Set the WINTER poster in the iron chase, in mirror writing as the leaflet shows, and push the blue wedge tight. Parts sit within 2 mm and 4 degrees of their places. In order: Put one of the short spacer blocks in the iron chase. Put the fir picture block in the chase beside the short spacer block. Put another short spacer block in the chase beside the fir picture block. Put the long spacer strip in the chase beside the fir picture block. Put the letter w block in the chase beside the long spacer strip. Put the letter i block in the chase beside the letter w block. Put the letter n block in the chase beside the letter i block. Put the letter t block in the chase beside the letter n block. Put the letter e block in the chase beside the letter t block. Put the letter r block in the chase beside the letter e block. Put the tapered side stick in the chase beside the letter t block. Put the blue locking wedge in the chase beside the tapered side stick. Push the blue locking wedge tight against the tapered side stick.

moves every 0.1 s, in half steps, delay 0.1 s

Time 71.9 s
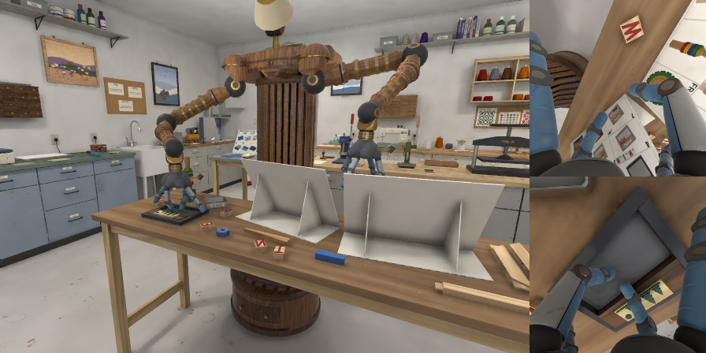C512 R403601558500600500454500411020t500480679i645500659m500520679r354500657e365505652 L601563523496600500572503431062t500541679i643500660m500459679r355500659e669431576

Rm500499499
R501492504 L501500502
R503462505 L515508500500506500500
R502436507e485470500 L531520493498510501500
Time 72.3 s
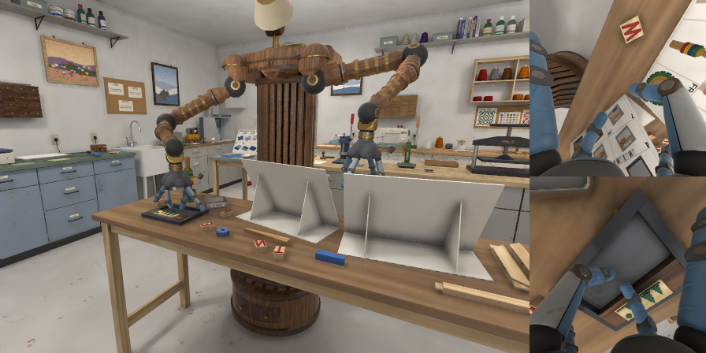C512 R404600558500600500454500411019t500480679i645500659m500519679r354500657e365505652 L601563522496600500571503430062t500541679i643500660m500459679r355500659e669431576

R501452504500500502500 L550534488498514501500
R501484502 L568548484498520500500
L577556480496524499500
R500500502 L584558478496526499500
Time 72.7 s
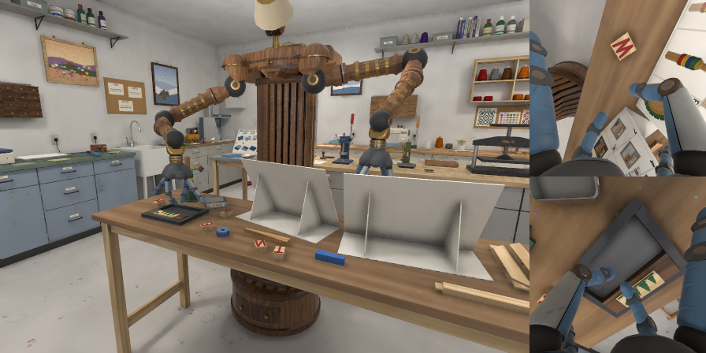C512 R404592558499600500454499411019t500480679i645500659m500519679r354500657e363501652 L614573519495600500561503421062t500541679i643500660m500459679r355500659e671435579

L577554480496524499500e507528506
L566546486496520499500e503528503
L548532490496514499500e502520500
L531520493498508500500e502516500
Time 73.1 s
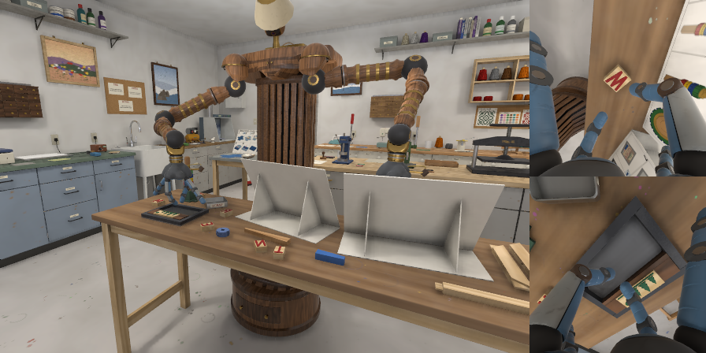C512 R404592558500600500454500411019t500480679i645500659m500519679r354500657e363501652 L630585515495600499547501412062t500541679i643500660m500459679r355500659e672442581

L517506498498504500500
hold
L500498502
hold
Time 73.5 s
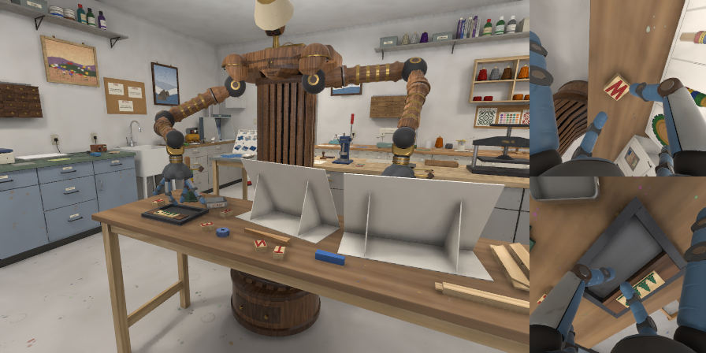C512 R404592558500600500454500411019t500480679i645500659m500519679r354500657e363501652 L633586514495600498544501410062t500541679i643500660m500459679r355500659e673444582

L500502502t500499500i503500497m500501500
L498518501i504500496
L497538503499500498500
L497550503
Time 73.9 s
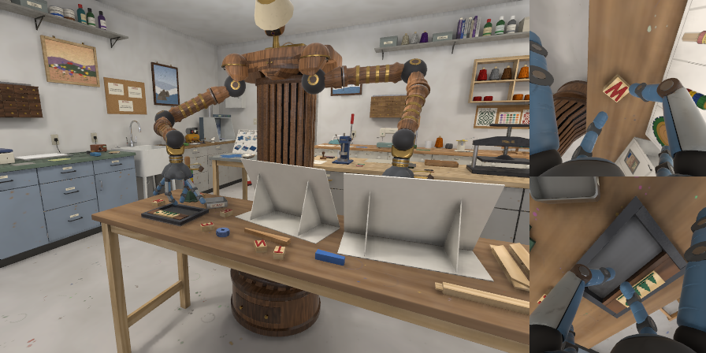C512 R404592558500600500454500411019t500480679i645500659m500519679r354500657e363501652 L633590514495600498544500410061t500540679i643500660m500460679r355500659e673445581

L498550501
L500544502500498500500
L500534502
L500518502
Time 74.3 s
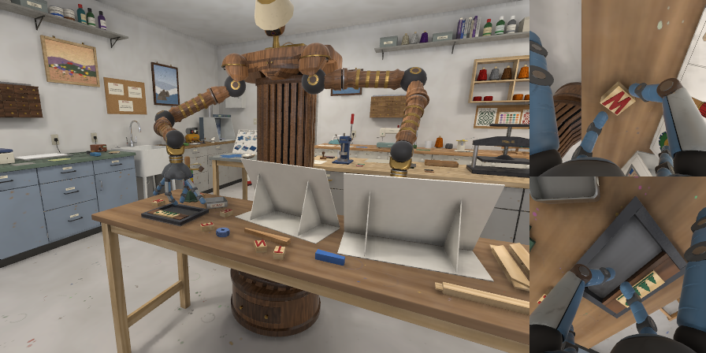C512 R404592558500600500454500411019t500480679i645500659m500519679r354500657e363501652 L633600514495600498545500411060t500540679i643500660m500460679r355500659e672455579

hold
hold
Lt500497500i503500497m500503500
Lt500495500m500508500
Lt500495500m500505500
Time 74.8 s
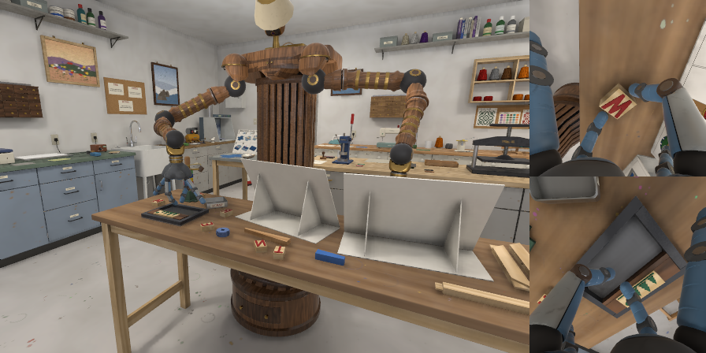C512 R404592558500600500454500411019t500480679i645500659m500519679r354500657e363501652 L633602514495600498545500411059t500539679i643500660m500460679r355500659e672457579

Lt500495500m500505500
Lt500495500m500505500
Lt500498499i503500497m500504499r499500499
Lt500498499i500500499m500505498r502500502
Lt500496498i499500501m500507497r504500503
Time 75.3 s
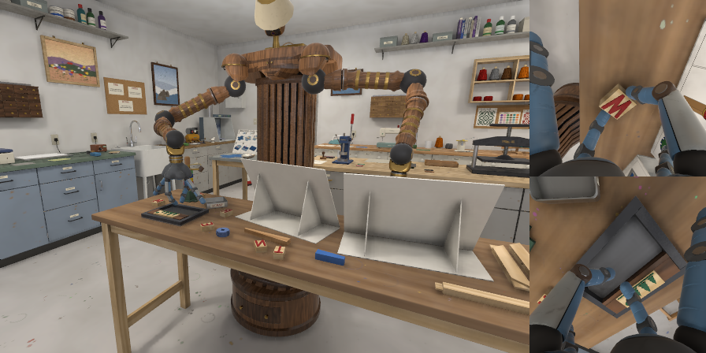C512 R404592558500600500454500411019t500480679i645500659m500519679r354500657e363501652 L633602514496600498545500411047t500533679i642500661m500467679r356500659e672457579

Li499500501m500506498r504500503
Lr503500502
Li499500500
R497496503 L500494502e498494493
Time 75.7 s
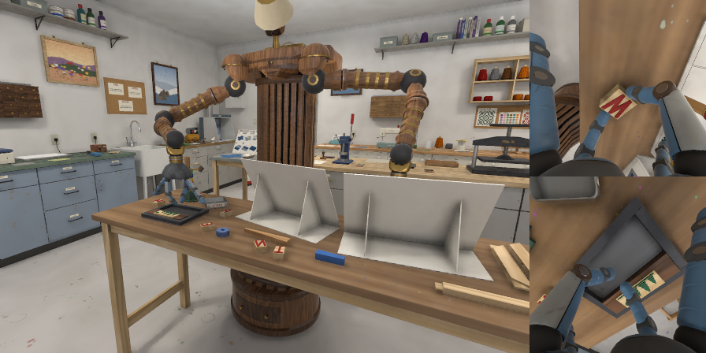C512 R404592558500600500454500411019t500480679i645500659m500519679r354500657e363501652 L633602514496600498545500411046t500533679i639500663m500468679r364500666e672457579

R492482508 L500476502500498500500i499500501m500505498r496500497e499482496
R479470517 L499452504500494500500i494500504e503464503
R451476539 L497422503500490500500e505444514
R422488563 L500394502498488500500i498500501e505424522
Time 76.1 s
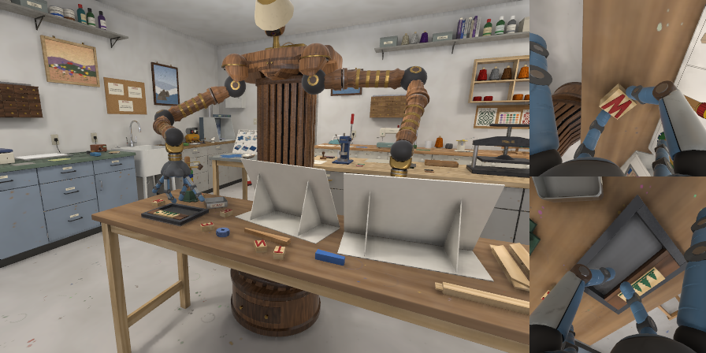C512 R403589559500600500454500411019t500480679i645500659m500519679r354500657e361499654 L633599514496600498546500411046t500533679i638500664m500467679r366500667e672452579

R407492575 L497380505500486500500i499500501e502412525
R402492578 L497372503502484500500e496408524
R403494583 L491374502502482500500e490406522
R404492585 L482376499502482500500e482404514
